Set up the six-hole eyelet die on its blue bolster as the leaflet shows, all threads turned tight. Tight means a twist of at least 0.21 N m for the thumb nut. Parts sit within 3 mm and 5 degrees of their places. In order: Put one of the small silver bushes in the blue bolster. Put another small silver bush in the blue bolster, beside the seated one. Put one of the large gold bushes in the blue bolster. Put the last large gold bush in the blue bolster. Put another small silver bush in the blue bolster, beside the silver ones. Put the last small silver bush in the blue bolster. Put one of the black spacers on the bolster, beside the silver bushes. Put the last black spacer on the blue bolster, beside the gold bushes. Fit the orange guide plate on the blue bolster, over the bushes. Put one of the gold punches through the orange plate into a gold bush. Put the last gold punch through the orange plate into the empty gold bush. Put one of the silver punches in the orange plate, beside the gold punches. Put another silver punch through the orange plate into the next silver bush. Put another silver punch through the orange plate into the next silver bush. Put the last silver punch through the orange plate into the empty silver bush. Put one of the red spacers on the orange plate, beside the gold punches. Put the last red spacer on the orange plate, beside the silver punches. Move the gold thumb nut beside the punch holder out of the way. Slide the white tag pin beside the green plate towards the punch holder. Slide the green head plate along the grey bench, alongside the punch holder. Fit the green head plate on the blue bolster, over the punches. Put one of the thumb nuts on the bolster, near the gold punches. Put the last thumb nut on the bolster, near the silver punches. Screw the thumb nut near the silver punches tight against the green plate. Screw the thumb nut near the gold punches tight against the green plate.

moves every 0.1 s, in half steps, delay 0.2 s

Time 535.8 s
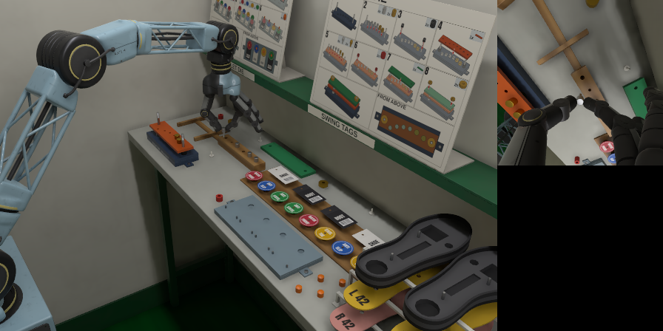C530 R479673605500600500600500501010t500482676i530613666m500515678r470610668e404589519

R378474507498476502500t500504498i500496502m500494498r500498501
R394482500498482502500t500505498i500495503m500493498r500496502
R416492491500488502500i500493504m500492497r500494503
R451508490t500505498i500493504m500491497r500492504
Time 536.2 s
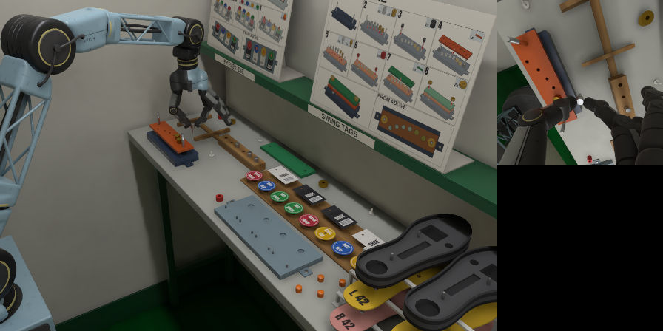C530 R454669606500600500599500517010t500482676i530610668m500515678r470609669e390579512

R481520494i500492504r500492504
R498522500i500493503m500493498
Rt500503499i500499501m500496498r500500501
Ri500505498r500505498
